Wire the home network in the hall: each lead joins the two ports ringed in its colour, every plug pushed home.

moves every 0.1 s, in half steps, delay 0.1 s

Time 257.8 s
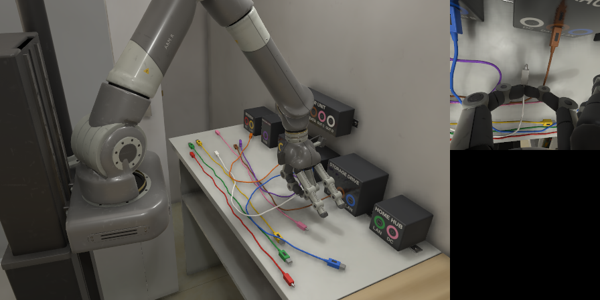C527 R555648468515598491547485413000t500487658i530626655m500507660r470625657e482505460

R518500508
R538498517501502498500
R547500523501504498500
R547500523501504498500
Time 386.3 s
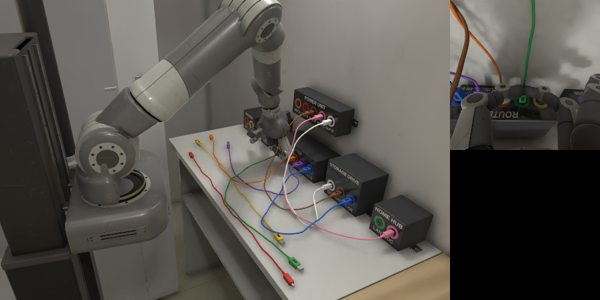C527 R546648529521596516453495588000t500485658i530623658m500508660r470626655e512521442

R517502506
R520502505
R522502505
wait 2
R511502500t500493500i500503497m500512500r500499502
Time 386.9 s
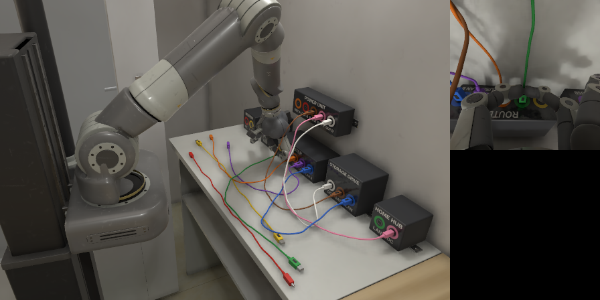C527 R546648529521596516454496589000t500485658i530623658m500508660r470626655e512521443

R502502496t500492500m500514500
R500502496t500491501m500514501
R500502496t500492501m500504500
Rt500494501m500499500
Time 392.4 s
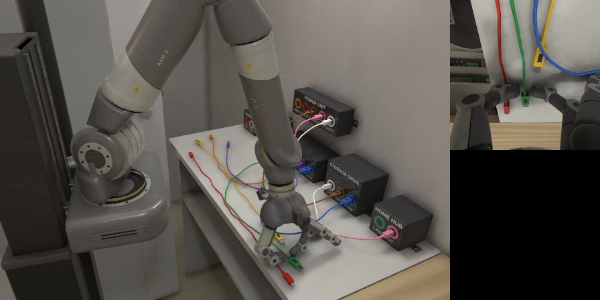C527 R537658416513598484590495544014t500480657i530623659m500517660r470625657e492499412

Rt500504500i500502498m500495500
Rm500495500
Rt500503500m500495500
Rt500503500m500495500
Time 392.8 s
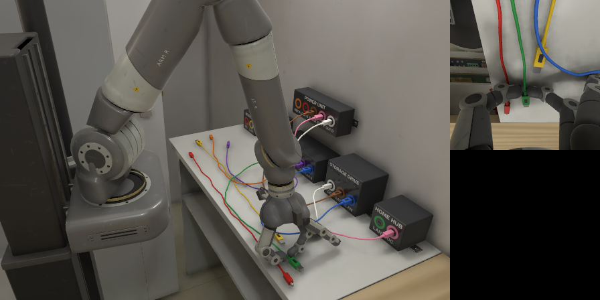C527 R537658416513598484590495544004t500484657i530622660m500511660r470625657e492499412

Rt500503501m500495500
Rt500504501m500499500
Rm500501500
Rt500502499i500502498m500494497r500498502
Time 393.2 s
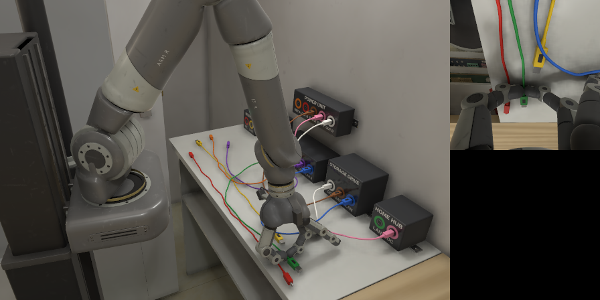C527 R537658416513598484590495544000t500486658i530622660m500509661r470625657e492499412

Ri500501499r500496504
Ri500500499r500495504
Rt500502499i500506494r500503497
hold
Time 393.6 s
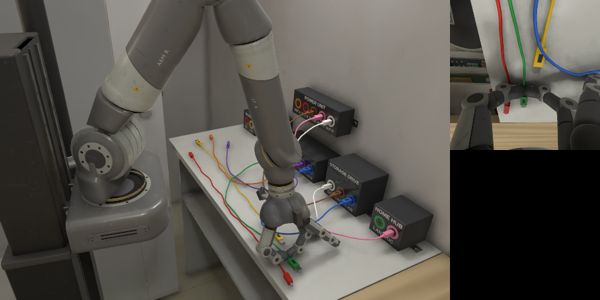C527 R538658416513598485590495544000t500486657i530620661m500508660r470620661e492499412

Ri500507494
Ri500507494
Ri500506494
Ri500502498
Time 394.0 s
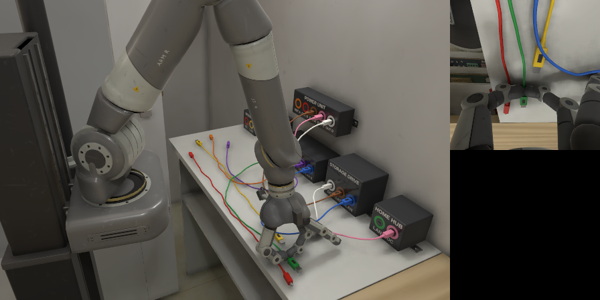C527 R537658416513598484590495544000t500486657i530625656m500508660r470626656e492499412

hold
hold
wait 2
R501482498
R503460499
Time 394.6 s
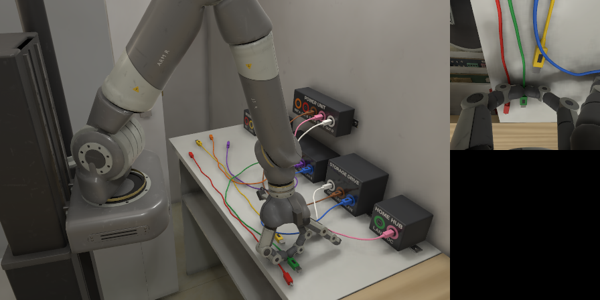C527 R538656416513598484590495544000t500486658i530626655m500508660r470626655e490499412

R503438499500494500500
R504424500500484500500
R508422501497468501500
R510426502497456501500
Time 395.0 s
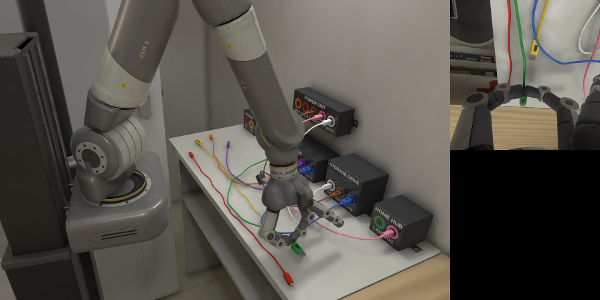C527 R539641416515598485583495556000t500486658i530626655m500508660r470626655e475491409

R523436504498450499500
R534450507498448499500
R546468510497446501500
R554482511497446501500
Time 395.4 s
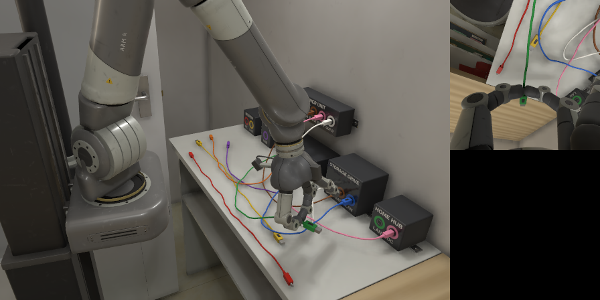C527 R546629418521597491554497584000t500486658i530626655m500508660r470626655e467489408

R553494513498448499500
R553502513499448497500e534518458
R555506514499446497500
R556510512499446497500
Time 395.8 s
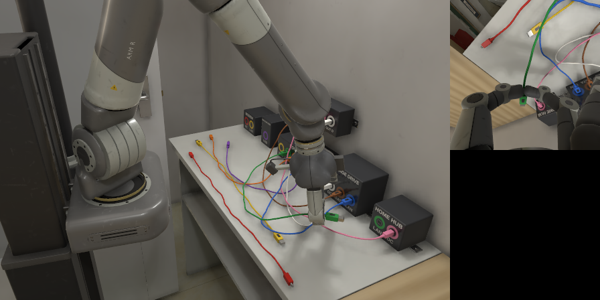C527 R558629421523597498516498599000t500486658i530626655m500508660r470626655e475493399

R555518514497446497500
R553526513500448496500
R551540514500448496500
R547554512499450497500
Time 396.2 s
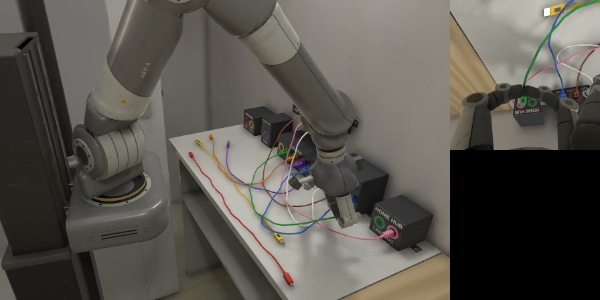C527 R570635424524597507475499597000t500486658i530626655m500508660r470626655e487502388

R544558515499464497500
R538552513501480498500
R527538512501490498500
R520524509
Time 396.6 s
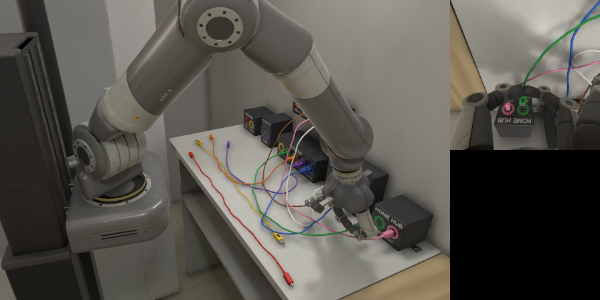C527 R578647427523597512456499590000t500486658i530626655m500508660r470626655e499512384

R513512506
R505504502
R502500501
hold
hold
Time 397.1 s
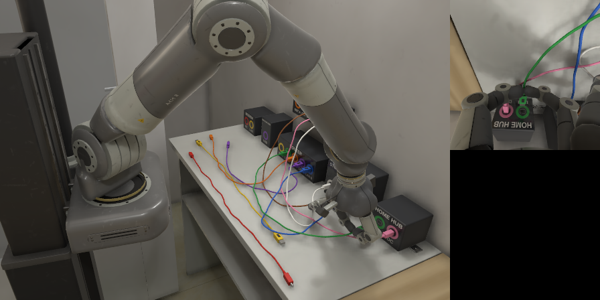C527 R580648428523597512456500590000t500486658i530626655m500508660r470626655e501514384

R515500507503498499500
R529500513503494497500
R529502513503496499500
R523500513503498499500
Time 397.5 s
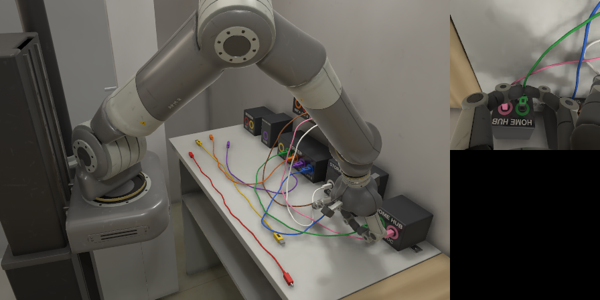C527 R585648430524596514454498589000t500486658i530626655m500508660r470626655e504517383

R516498509
R512498503
R509500504
R509500504
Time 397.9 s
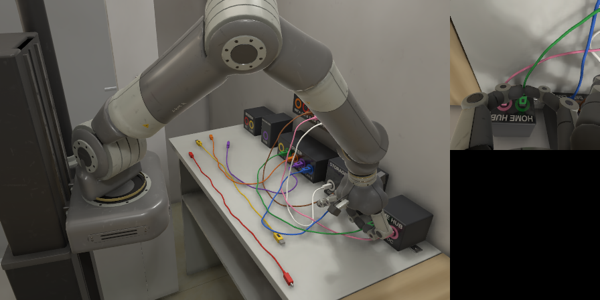C527 R588648432524596515454498589000t500486658i530626655m500508660r470626655e506519384

R511500505500498500500
R510500507500496500500
R508500506
hold
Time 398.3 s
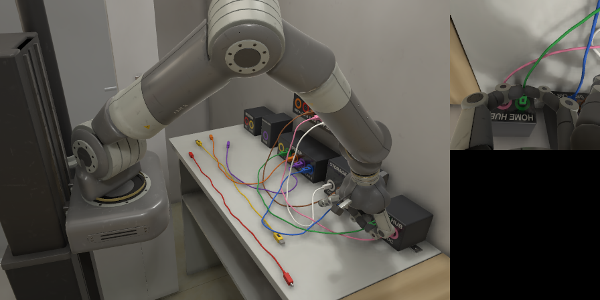C527 R589648432523596515452498588000t500486658i530626655m500508660r470626655e507520383

hold
hold
R508498506
R514498508
R516500509
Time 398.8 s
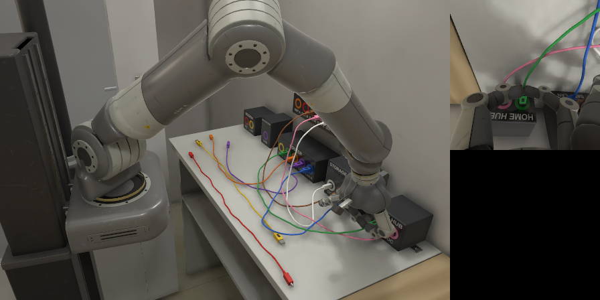C527 R590648433523596515453498588000t500486658i530626655m500508660r470626655e507520384

R518500508
R520498509
R521498512
hold
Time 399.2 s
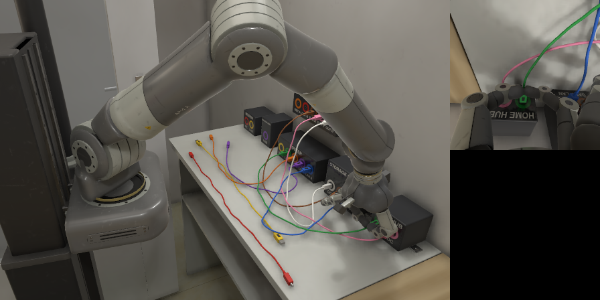C527 R591648433523596515453498588000t500486658i530626655m500508660r470626655e508521384

hold
R516500509
R517500510
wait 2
R508500506t500493500i500498501m500512500r500499501
R499500502t500492501m500514500
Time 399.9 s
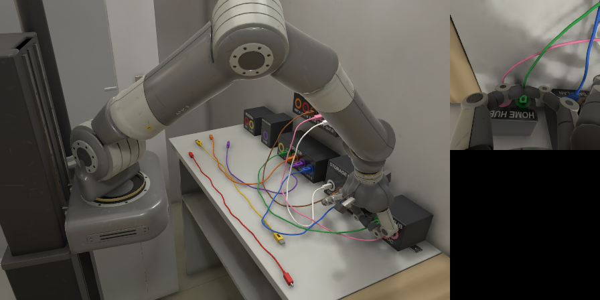C527 R591648433523596515453498588000t500486658i530626656m500508660r470626655e508520385

R497500501t500491500i500499501m500514500
Rt500493501m500504500r500499501
Rt500495501
Rm500497501
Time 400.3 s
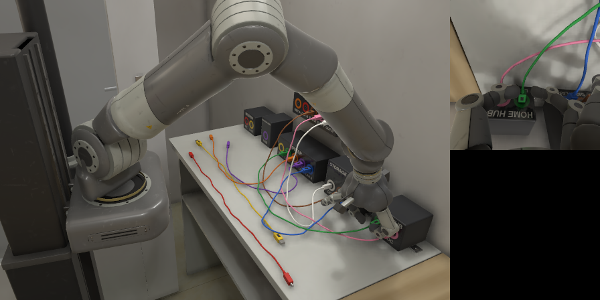C527 R591648434524596515452498588020t500478657i530625657m500521660r470625657e508520384

R497498497t500493501m500502501
R489482495m500503500
R475464491t500498500
R449456486t500502500e448460483
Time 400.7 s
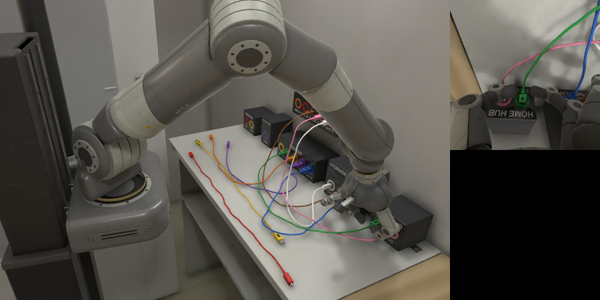C527 R589645433524596515452498588026t500472658i530625657m500522660r470625657e504517383

R425458482500504500500e433448487
R416466482499526502500
R417476485500552504500
R428486489500566504500t500501500
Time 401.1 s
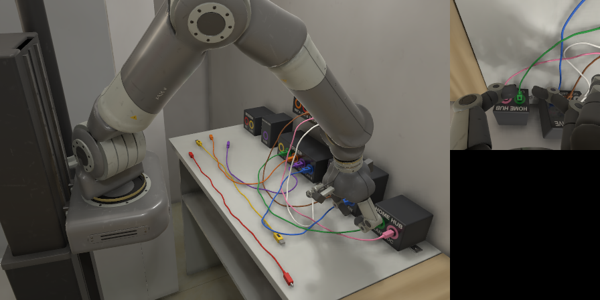C527 R573637429526596512465498594025t500475658i530625657m500523660r470625657e489503388

R439492490500572504500
R446496493502576505500
R449498497502576505500
R451504497502576505500
